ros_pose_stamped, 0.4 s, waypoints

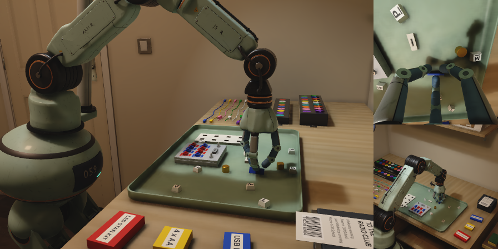R 563 8 30, 0 0 -100, 79 -61 0, 19, tips 0 -18 147, 15 9 147, -15 9 146. Base. Camera 644 -768 352, -32 91 -27, 95 32 -4
pose: {position: {x: 0.5632, y: 0.0082, z: 0.0295}, orientation: {x: -0.898, y: -0.441, z: 0.001, w: 0.001}}
gripper: {position: 0.0194}
thumb: {thumb_x: 0.0000, thumb_y: -0.0178, thumb_z: 0.1468}
index: {index_x: 0.0152, index_y: 0.0086, index_z: 0.1467}
middle: {middle_x: -0.0153, middle_y: 0.0090, middle_z: 0.1465}
base: {forward: 0.0000, left: 0.0000, turn_left: 0.000}

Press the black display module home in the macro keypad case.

pose: {position: {x: 0.5621, y: 0.0025, z: 0.0277}, orientation: {x: -0.898, y: -0.441, z: 0.001, w: 0.000}}
gripper: {position: 0.0195}
thumb: {thumb_x: 0.0000, thumb_y: -0.0182, thumb_z: 0.1471}
index: {index_x: 0.0153, index_y: 0.0092, index_z: 0.1467}
middle: {middle_x: -0.0153, middle_y: 0.0089, middle_z: 0.1470}
base: {forward: -0.0001, left: 0.0002, turn_left: 0.000}
